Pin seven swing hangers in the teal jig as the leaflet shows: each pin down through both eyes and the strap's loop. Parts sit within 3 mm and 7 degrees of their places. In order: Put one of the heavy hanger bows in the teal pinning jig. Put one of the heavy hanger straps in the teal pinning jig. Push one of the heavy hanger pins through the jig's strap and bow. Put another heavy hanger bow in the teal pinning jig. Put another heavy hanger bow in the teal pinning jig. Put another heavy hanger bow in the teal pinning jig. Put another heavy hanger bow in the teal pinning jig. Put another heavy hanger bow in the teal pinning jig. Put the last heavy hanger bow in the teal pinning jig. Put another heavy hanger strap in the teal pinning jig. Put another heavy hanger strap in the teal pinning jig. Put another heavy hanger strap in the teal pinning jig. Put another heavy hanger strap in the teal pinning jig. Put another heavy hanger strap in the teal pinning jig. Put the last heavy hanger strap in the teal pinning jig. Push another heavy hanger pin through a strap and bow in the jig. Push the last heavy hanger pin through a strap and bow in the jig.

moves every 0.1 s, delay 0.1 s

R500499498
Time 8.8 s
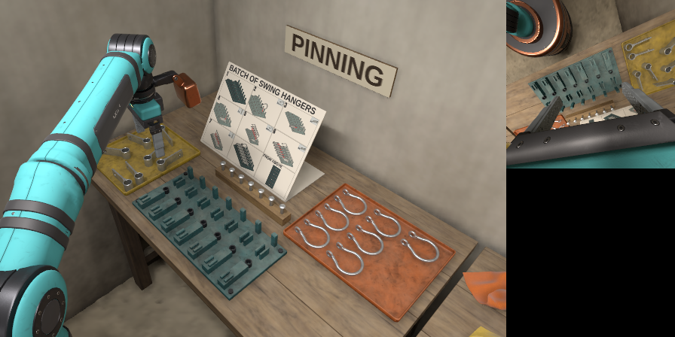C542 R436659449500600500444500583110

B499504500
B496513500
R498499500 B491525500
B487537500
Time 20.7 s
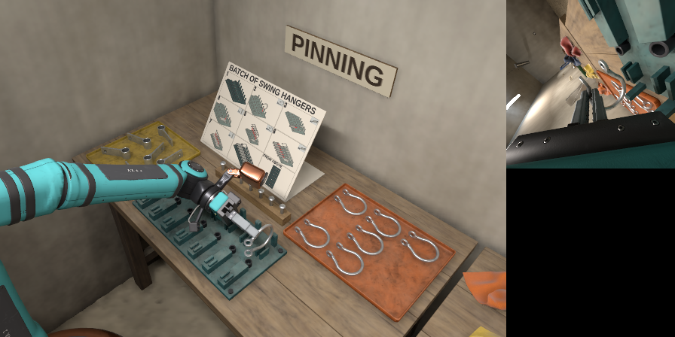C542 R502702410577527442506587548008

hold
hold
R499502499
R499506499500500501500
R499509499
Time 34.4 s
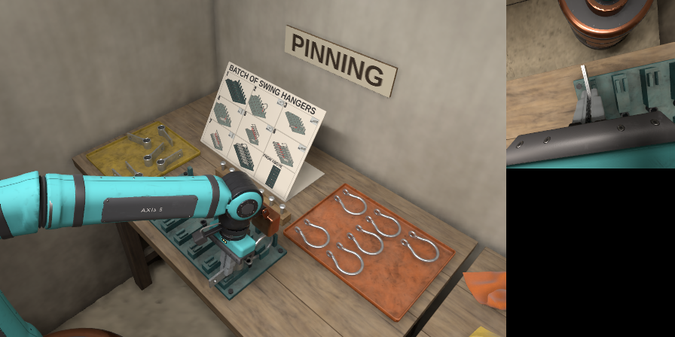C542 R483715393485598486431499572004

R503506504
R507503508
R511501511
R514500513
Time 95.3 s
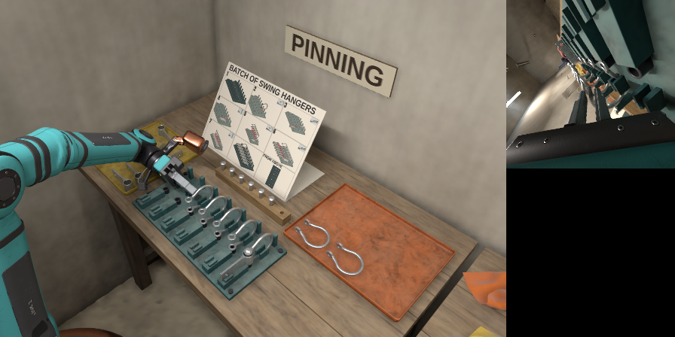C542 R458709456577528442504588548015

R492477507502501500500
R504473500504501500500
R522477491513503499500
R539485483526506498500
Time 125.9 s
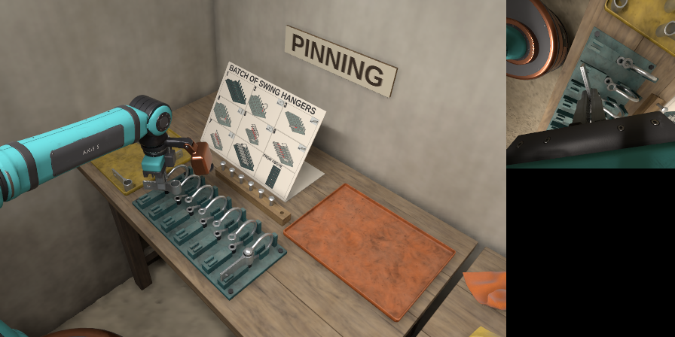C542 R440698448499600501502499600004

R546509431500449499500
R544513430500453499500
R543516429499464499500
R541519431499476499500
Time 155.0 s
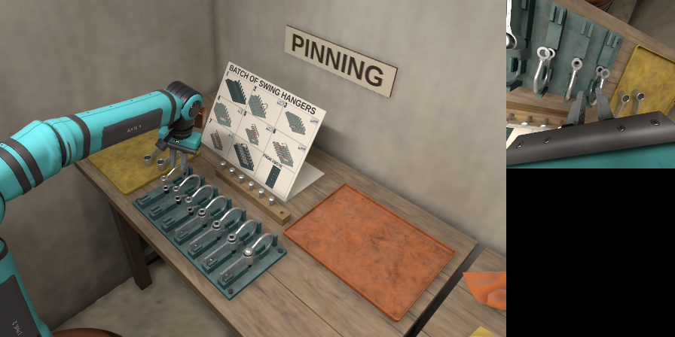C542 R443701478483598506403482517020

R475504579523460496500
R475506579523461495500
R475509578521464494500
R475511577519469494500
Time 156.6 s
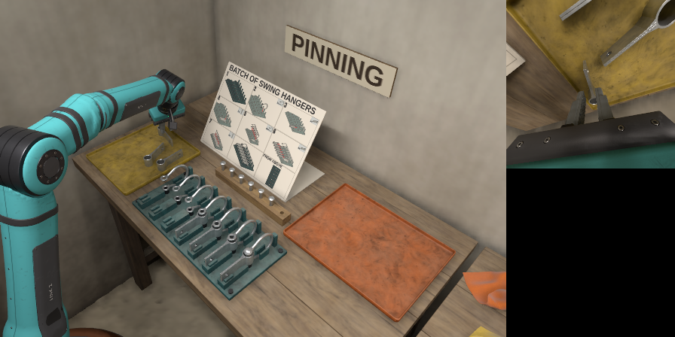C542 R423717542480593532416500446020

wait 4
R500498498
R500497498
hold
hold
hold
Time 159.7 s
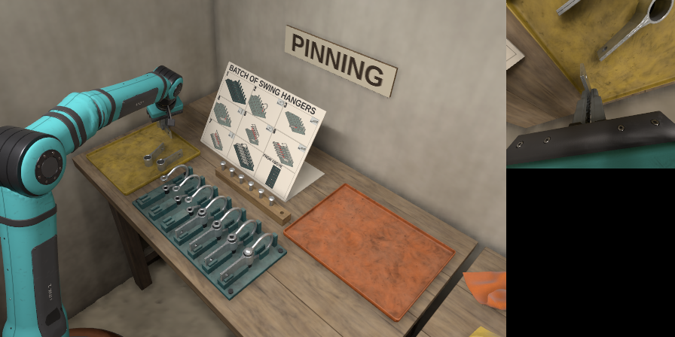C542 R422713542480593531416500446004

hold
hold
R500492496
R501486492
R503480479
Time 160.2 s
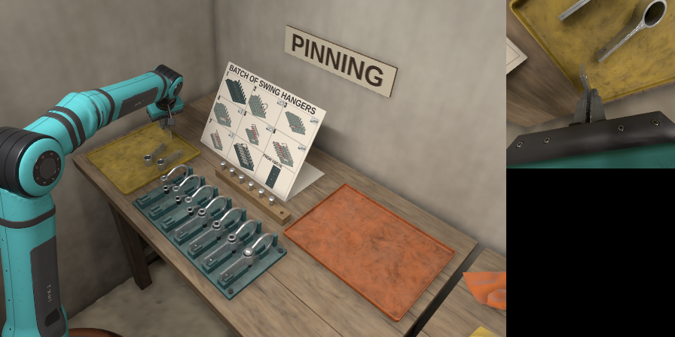C542 R422712541480593531416500446004

R506476464500501500500
R509473446499506500500
R512472433497513500500
R513472425495525499500
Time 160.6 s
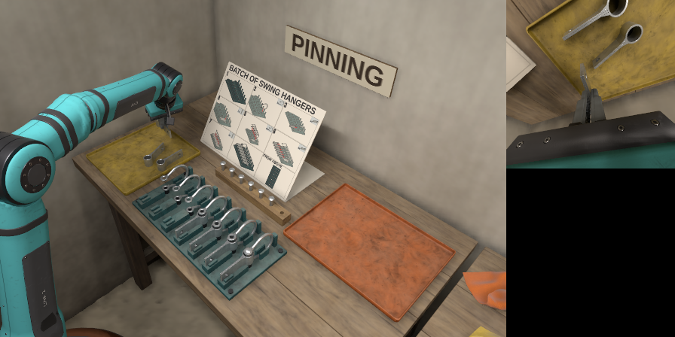C542 R424706532480593532415500447004

R514474421494535498500
R514478420494542498500
R514482418495545498500
R515488417497546497500
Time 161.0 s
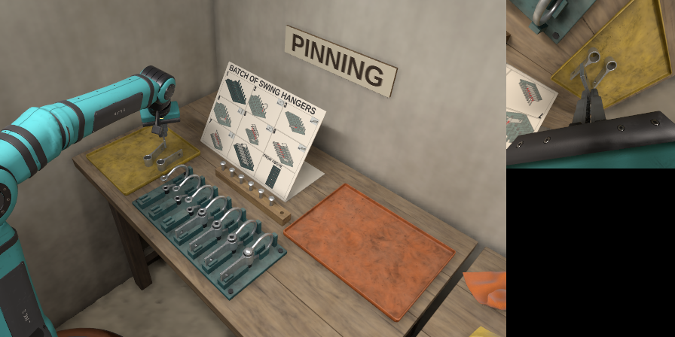C542 R428698508491595531403498478004

R514494416499547497500
R513500416501547497500
R512506417503546497500
R511512417504543496500
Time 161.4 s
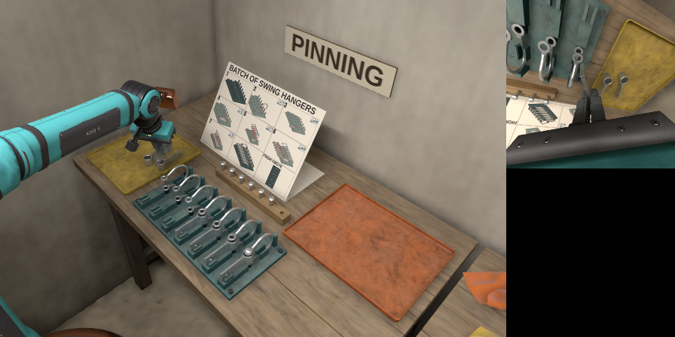C542 R432695485507595530403500523004

R509518418505539496500
R507522420504528497500
R506524424503518498500
R506524436
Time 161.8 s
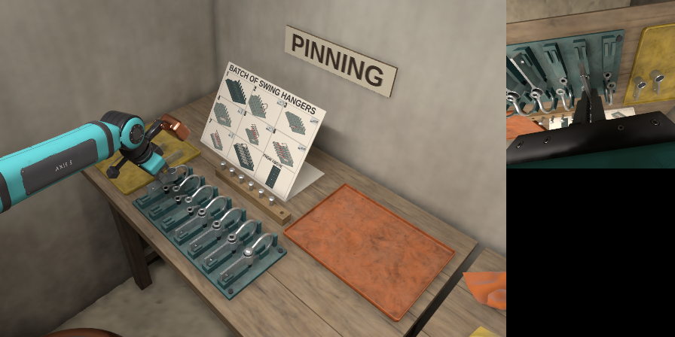C542 R437701456524593527426500567004

R506524451500504499500
R508523471
R509521488
R507515498
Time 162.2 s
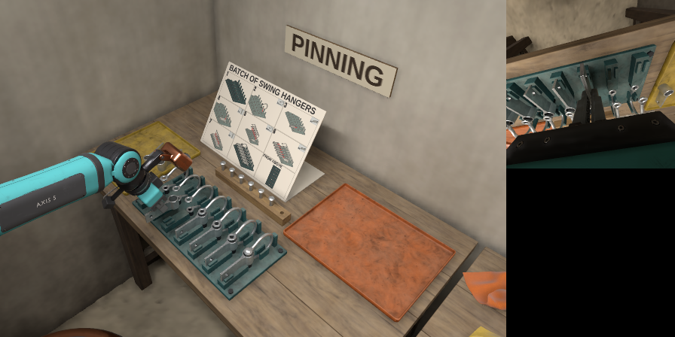C542 R438708439527593526431499572004

R505510502
R503505502
hold
R500501501
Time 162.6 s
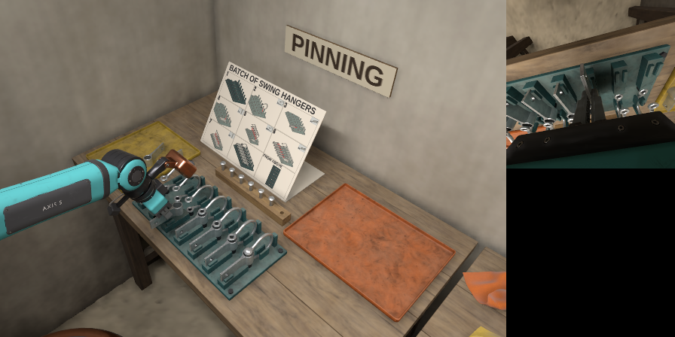C542 R441713438527593526431500573004

R500500500
hold
hold
hold
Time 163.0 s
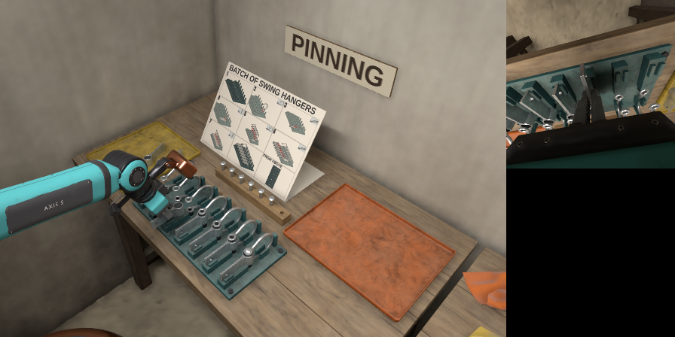C542 R441714438527593526431500573004

hold
R499499500
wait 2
R498500501
R498502501
R499505501
R500507501
R504505504
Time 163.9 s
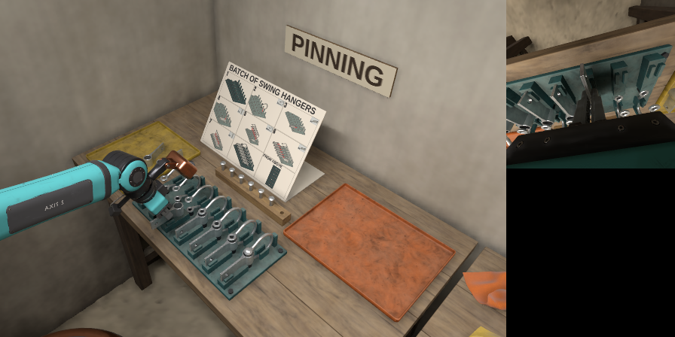C542 R441715439527593526431500573004

R507503507
R511500511
R513499513
R513499513
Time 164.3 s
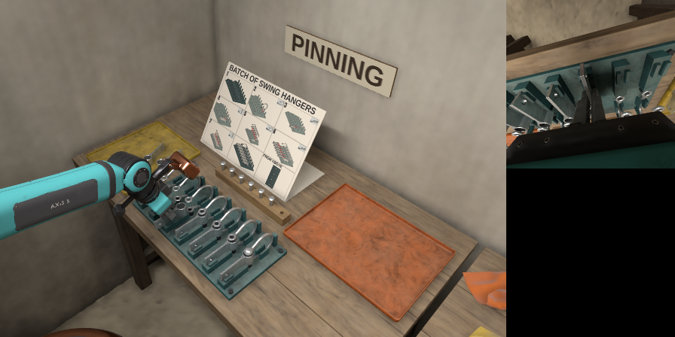C542 R443717441527593526431500573004

R511500511
R507500507
R504500504
R501500502
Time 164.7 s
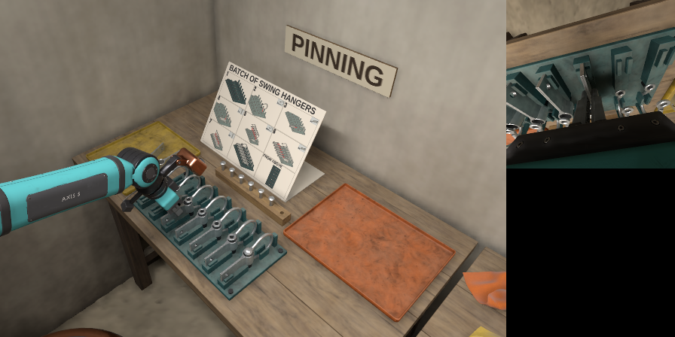C542 R447717445527593526431500572004

R500500501500500500500
R499499500
hold
hold
R499500500500500500516
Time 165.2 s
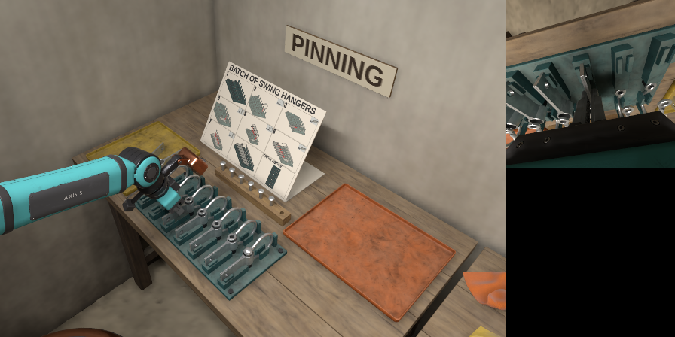C542 R448717445527593525431500572004

hold
hold
hold
R499495499
R499489499
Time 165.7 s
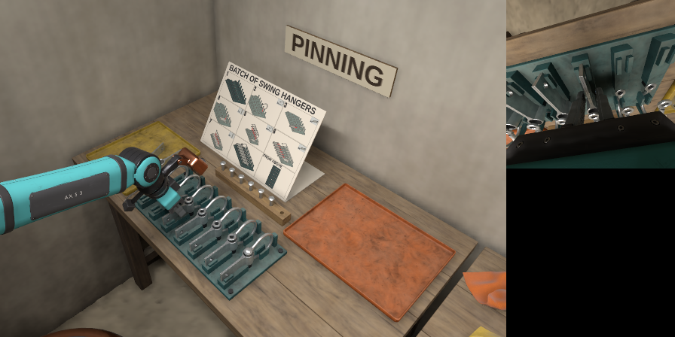C542 R448717445527593525431500572020

R499479499
R499467500
R498463507500500501500
R495467518499500502500
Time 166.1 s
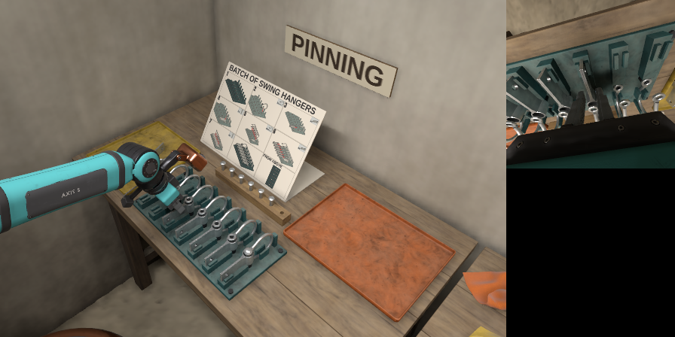C542 R447712445527593525431500572020

R491477534497499504500
R487488550494499506500
R484495563491498508500
R481498571490498510500
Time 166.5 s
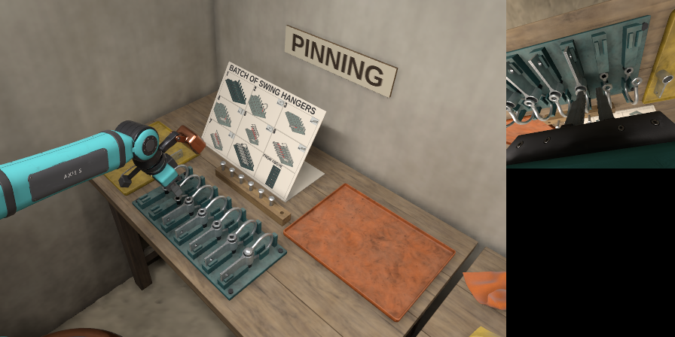C542 R445704454524594523431500572020

R479499575489497511500
R479499576489497512500
R479499576489497512500
R479499577490498512500
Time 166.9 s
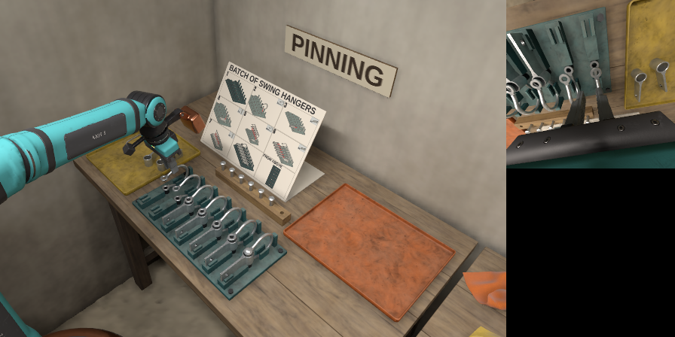C542 R439703478513599511429501570020

R480501572492498510500
R482503564495499507500
R486510550497499504500
R491521533
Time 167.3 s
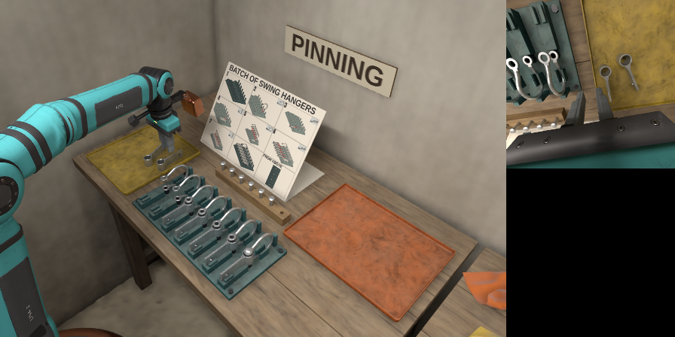C542 R433704501501600501427500568020

R495528519
R498528508
R499522502
R499515499
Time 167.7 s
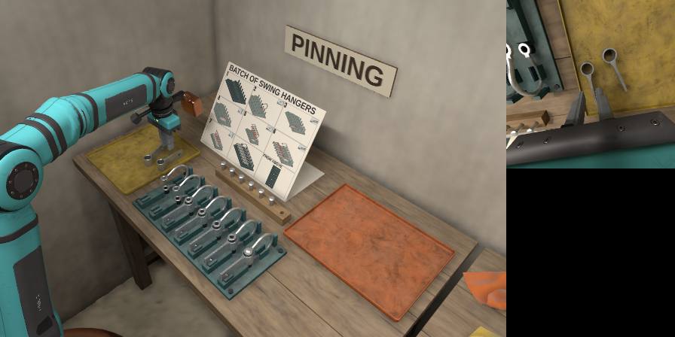C542 R430710510500600500427500568020

R500509499
R500505499
hold
hold
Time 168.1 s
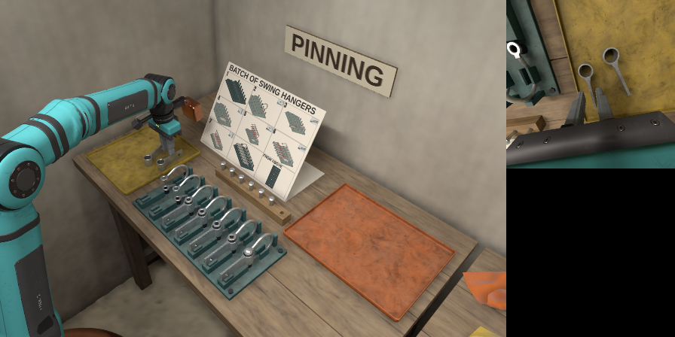C542 R430716511500600500427500568020

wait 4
R500498498
hold
hold
R500504498
R499509498500499500500
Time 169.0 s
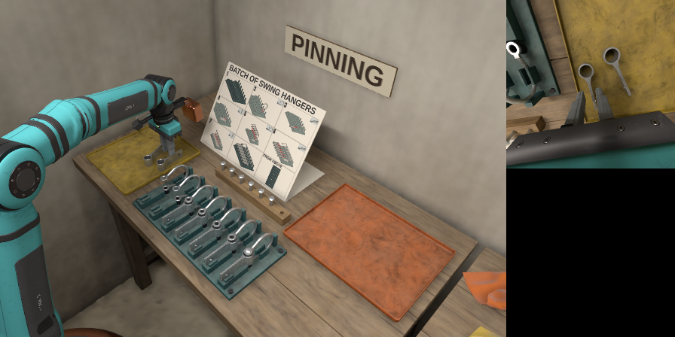C542 R430716510500600500427500568020

R499516498
R499519498
R500518498
R500514498
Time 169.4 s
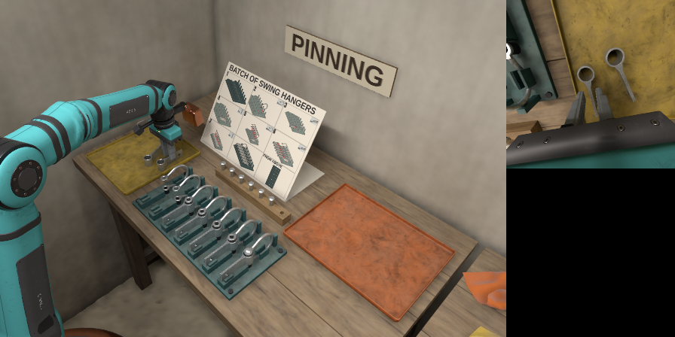C542 R430722510500600500426500567020

R500507499
hold
hold
R499499499500500500480
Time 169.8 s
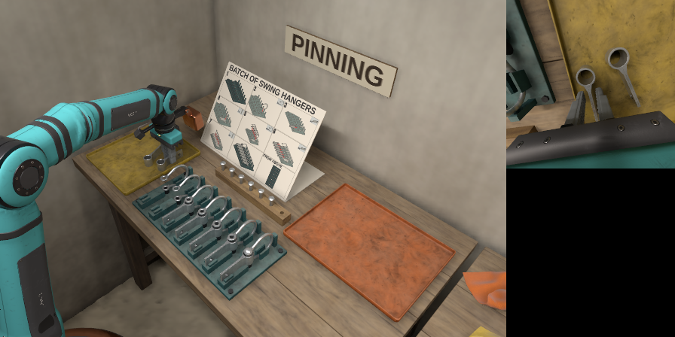C542 R430725510500600500426500567020

hold
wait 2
R500498499
R500492499
R500485498
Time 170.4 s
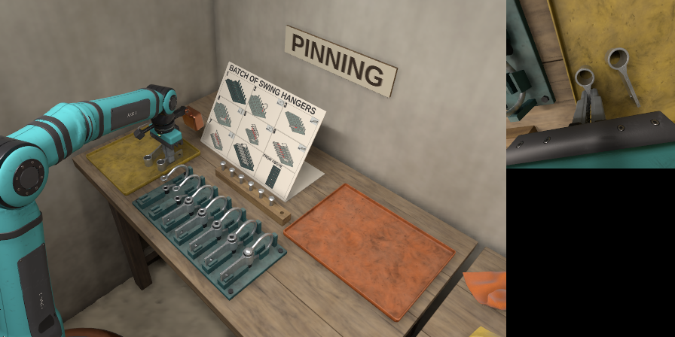C542 R430725510500600500426500567004

R500473497
R501466495
R502468491
R503476488
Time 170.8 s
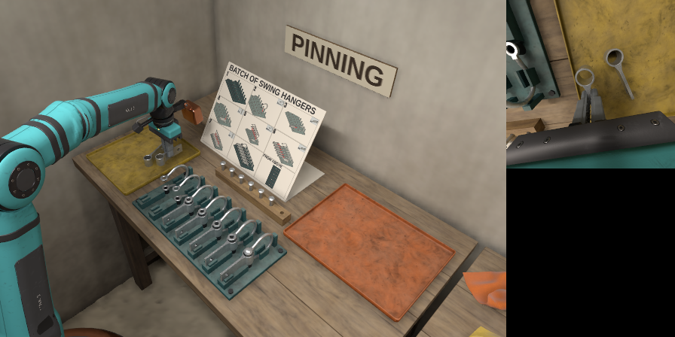C542 R430717509500600500426500567004

R502486490
hold
hold
hold
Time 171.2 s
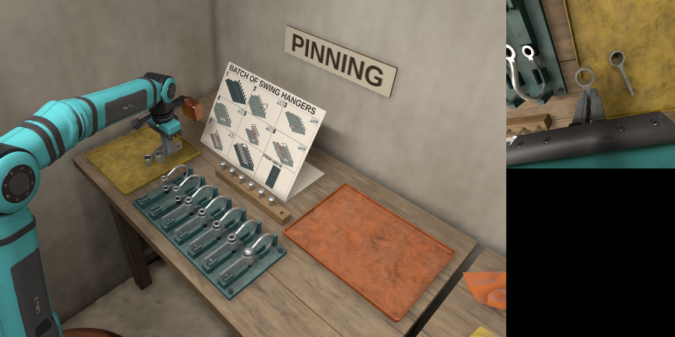C542 R431713507500600500426500567004

R500492496
R500485492
R499477480500495500500
R499473469500489500500
R498474463500475500500
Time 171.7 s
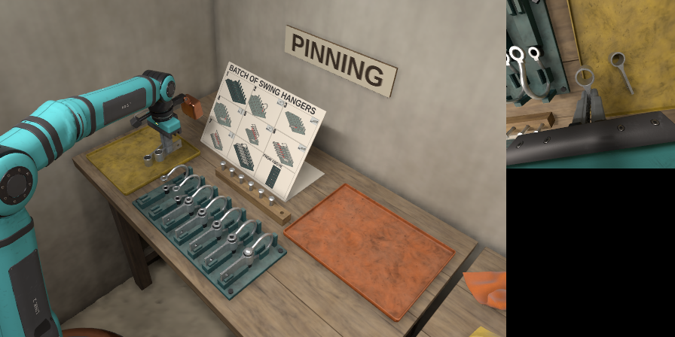C542 R431710505500600500425500567004

R499476463500461500500
R499481466500450500500
R499484469500444500500
R499486470500441501500
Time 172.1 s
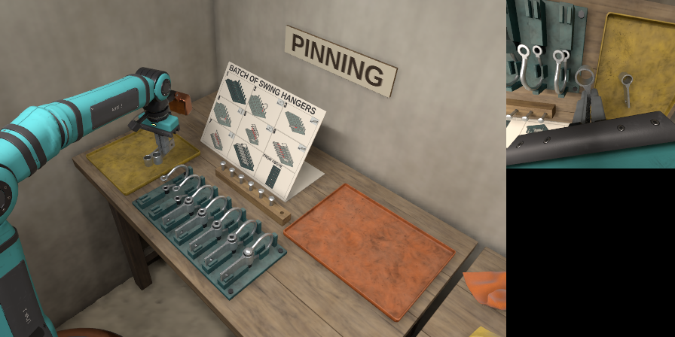C542 R431702493500600500406500535004

R499489470500440501500
R499491470500439501500
R499492469500439500500
R499494468500439500500
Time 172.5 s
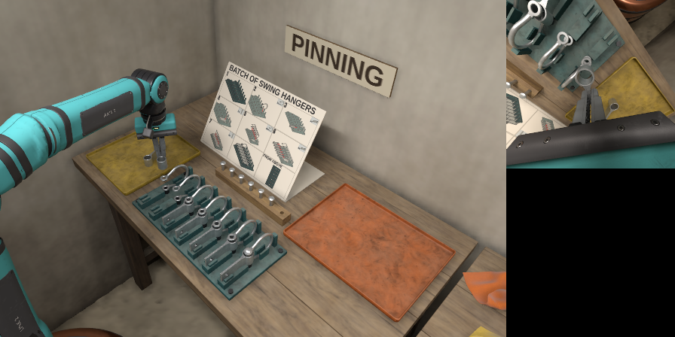C542 R431699485500600500402500478004

R499496468500440500500
R498499469500440500500
R498501469500440500500
R497503469500439500500
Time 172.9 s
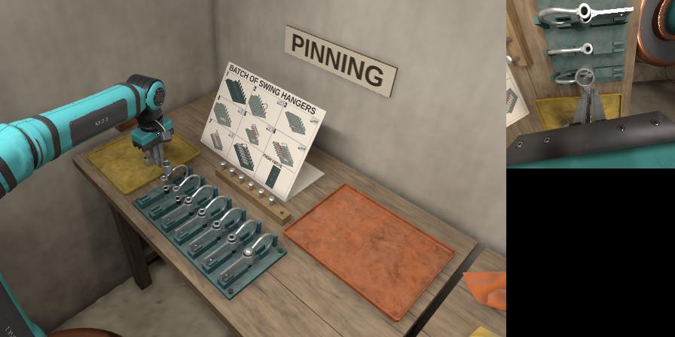C542 R430698474500600500445500416004

R497505469499439500500
R497506470499439500500
R496508470499440500500
R495511467500444500500
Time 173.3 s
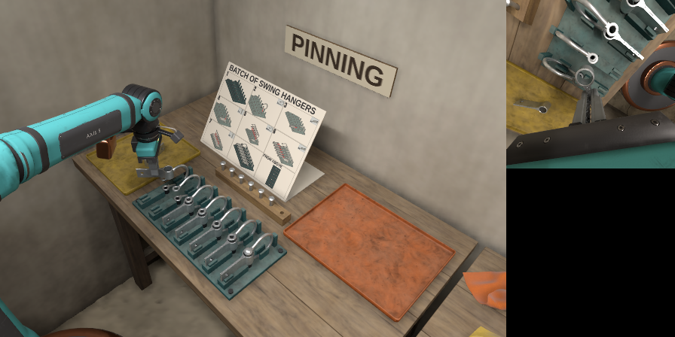C542 R430700465500600500510500401004

R494514464500450500500
R494518462500464500500
R496522464499479500500
R500523475
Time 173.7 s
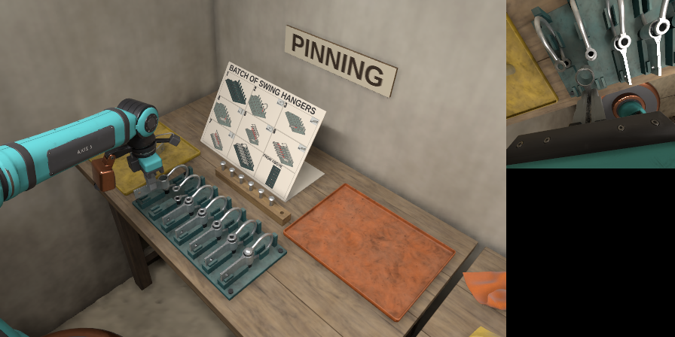C542 R428704454500600500563500422004

R504522488
R506517498
R505511502500500500500
R503506502
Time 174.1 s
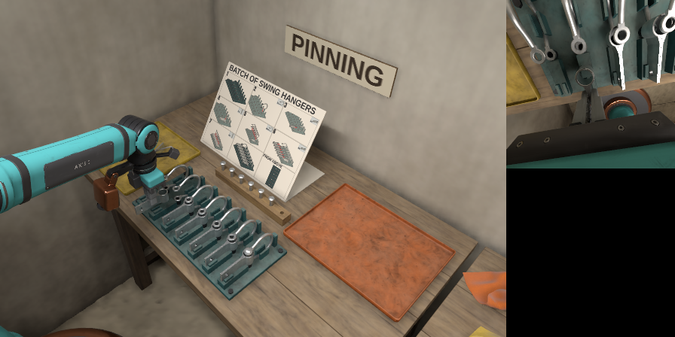C542 R429712448500600499569500427004

R502502501
hold
R500499500
hold
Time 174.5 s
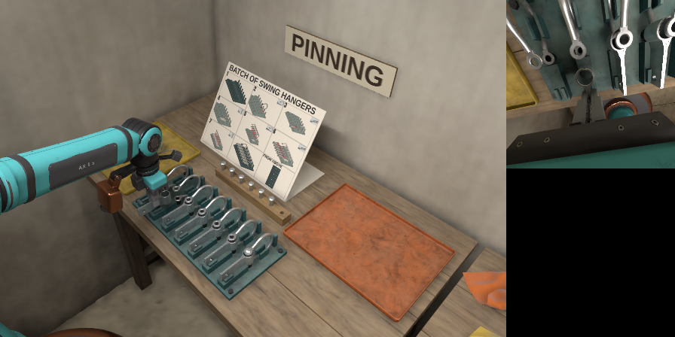C542 R430714449500600499569500427004

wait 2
R500503500
R501508501501500499500
R505508504
R508505507
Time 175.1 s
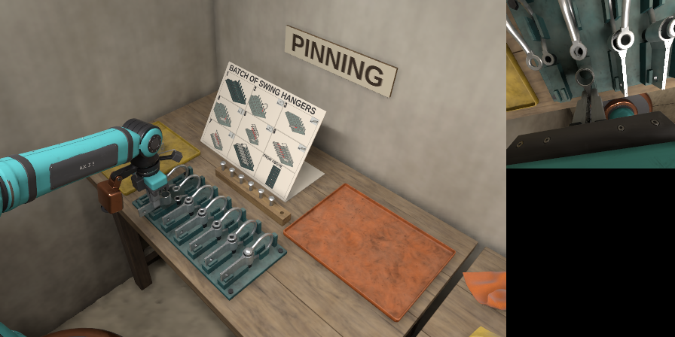C542 R430715449500600500569500427004

R512501511
R514499513
R514499512
R511499510
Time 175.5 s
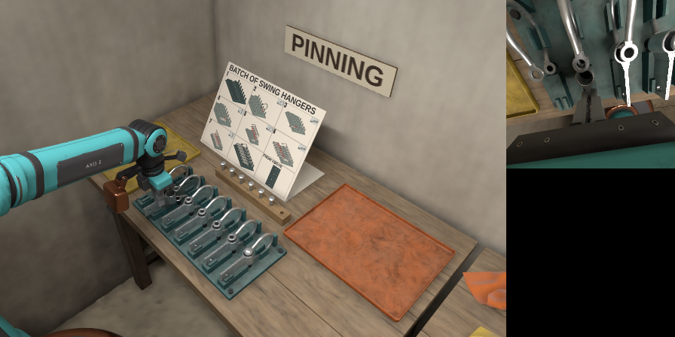C542 R434717453500600500569500427004

R507500506
R504501503
hold
hold
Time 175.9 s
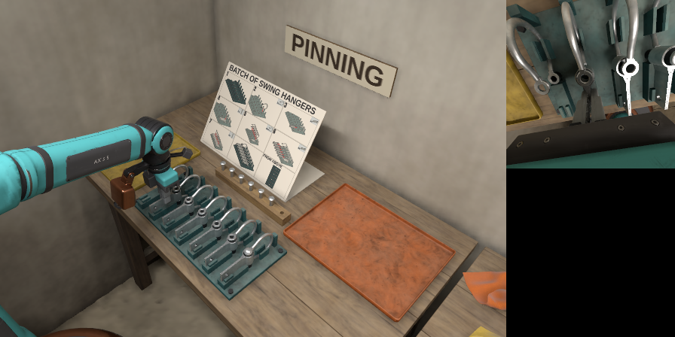C542 R436717455500600500569500427004

hold
R500499500500500500516
hold
hold
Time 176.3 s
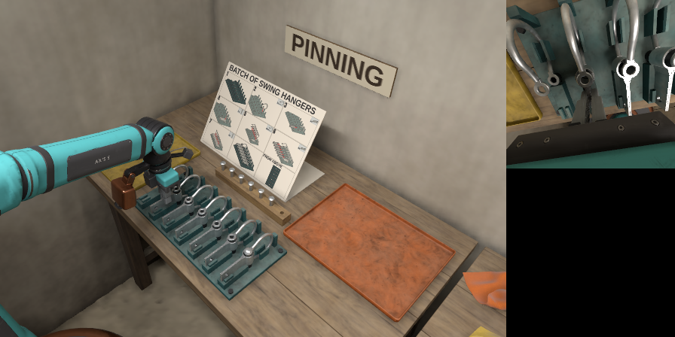C542 R437717456500600500569500427006

hold
R499497499
R499492499
R499484499
R499474501
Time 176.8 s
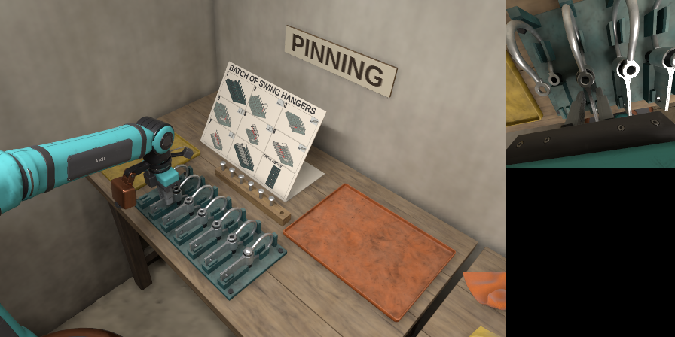C542 R437717456500600500569500427020

R498467504500503500500
R495471515500512500500
R491480525500522500500
R488490533500536500500
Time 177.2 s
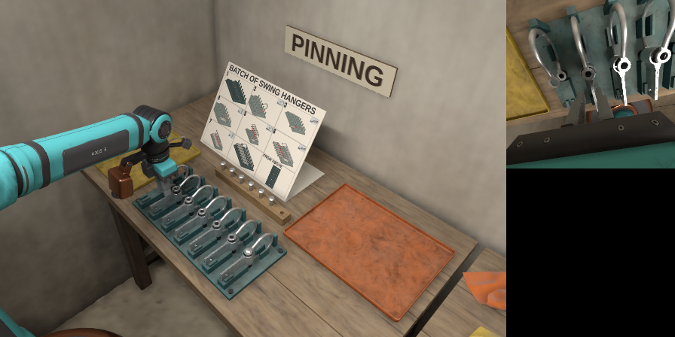C542 R436709457500600500568500426020

R487495536501547500500
R487497536501555500500
R487499536501559501500
R488499536501561501500
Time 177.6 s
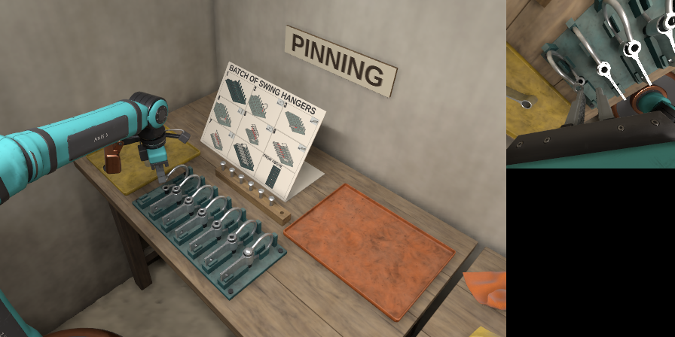C542 R432706468501600500525500403020

R488500536501561501500
R488499536501561500500
R487499536501561500500
R487498536501561500500
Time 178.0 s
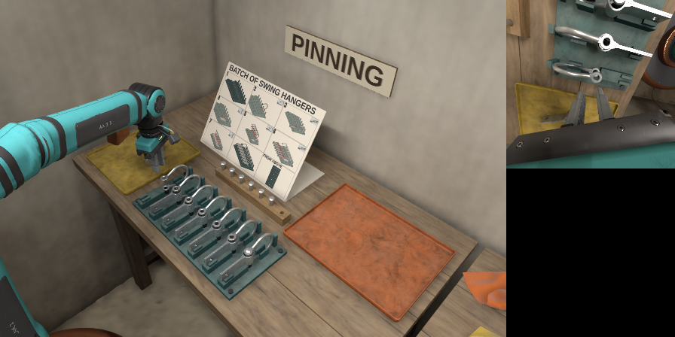C542 R429706479500600500466500406020

R487499535501561500500
R488499535501560500500
R488499535501560500500
R488499536501560500500
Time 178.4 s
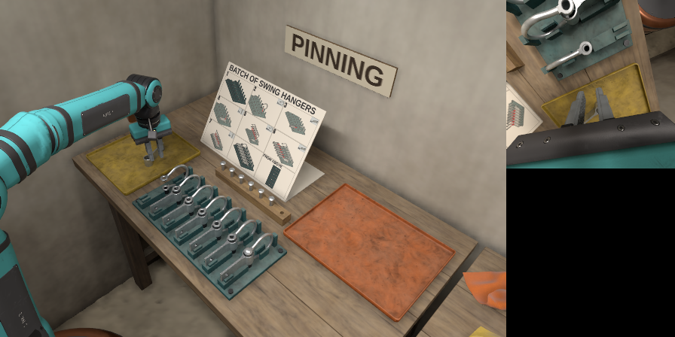C542 R425706491500600500414500448020

R487499538501559500500
R485499543501552500500
R484500546501543500500
R485507542501528500500
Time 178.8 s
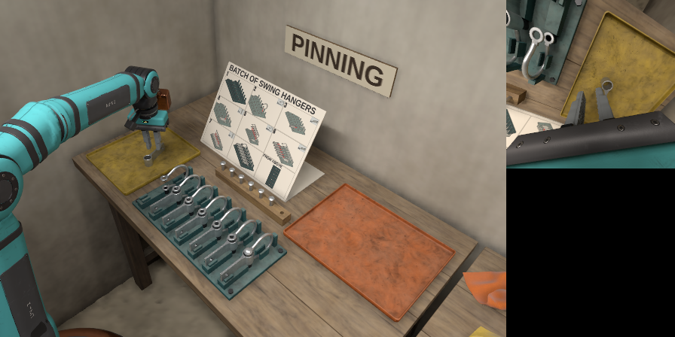C542 R420706505500600500402500520020

R488516532
R493522519
R496523509
R499519503
